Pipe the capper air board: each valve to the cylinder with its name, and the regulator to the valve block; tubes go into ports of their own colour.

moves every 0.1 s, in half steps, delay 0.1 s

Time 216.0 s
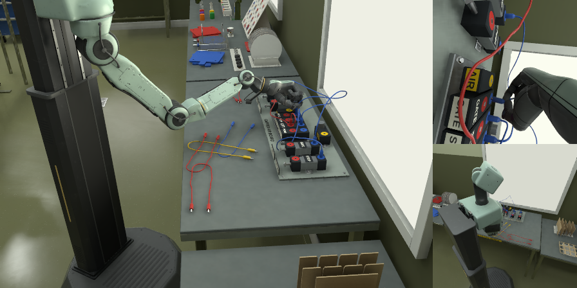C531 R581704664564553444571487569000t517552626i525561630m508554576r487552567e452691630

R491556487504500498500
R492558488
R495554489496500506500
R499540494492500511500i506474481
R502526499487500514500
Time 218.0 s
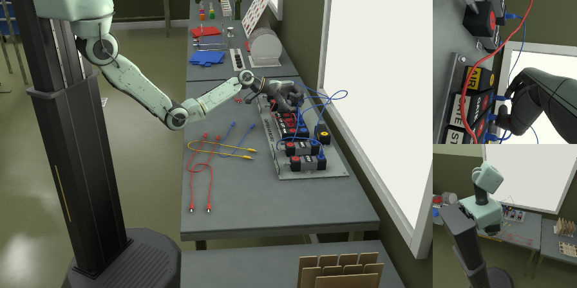C531 R581704664563553444571488569009t523536629i524575631m508552589r487549580e452691630

R502500504497500504500
R502498508494500505500
hold
hold
hold
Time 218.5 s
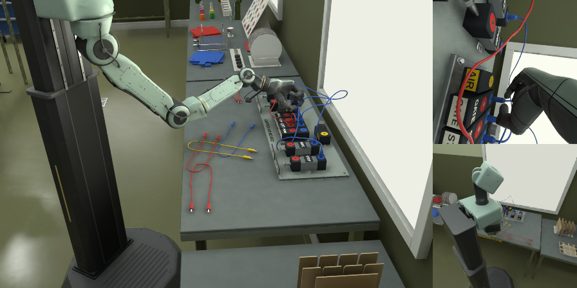C531 R581704665562553442571492570006t523538629i524575631m507552589r487549580e453690631

Rt499502500i500496500
Rt500503500i501495500
Rt500503500i501495500
R501500497t500503500i501494500
Rt500503500i500495500
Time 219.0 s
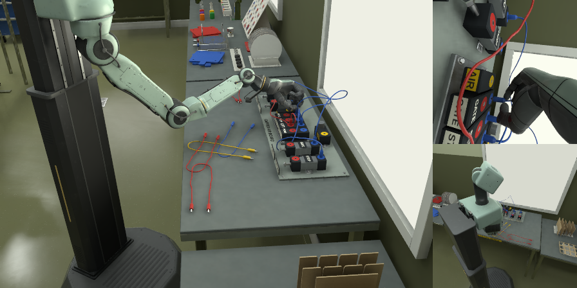C531 R581704664562553442571492570000t522541629i525569631m507552589r487549580e453690631

Rt500503500i501494500
Rt500504500i500499499
Rt501504497i501495496r500500499
R500500500t502516491i503484490m501500497r500500497
Rt503524484i505475483m501500496r500500496
